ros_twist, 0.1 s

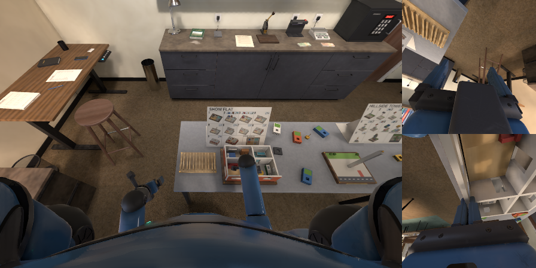R 369 -312 121, 0 -45 -89, 100 -1 0, 7. L 299 241 219, 50 6 -87, -40 90 -17, 94. Base. Head 0 56. Camera 101 0 951, 56 0 -83, 0 -100 0

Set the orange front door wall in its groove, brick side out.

right_twist: {linear: {x: 0.001, y: -0.001, z: -0.005}, angular: {x: 0.00, y: 0.00, z: 0.00}}
right_gripper: {position: 0.000}
left_twist: {linear: {x: 0.000, y: 0.000, z: 0.000}, angular: {x: 0.00, y: 0.00, z: 0.00}}
left_gripper: {position: 0.094}
cmd_vel: {linear: {x: 0.000, y: 0.000}, angular: {z: 0.00}}
head: {pan: 0.00, tilt: 0.00}
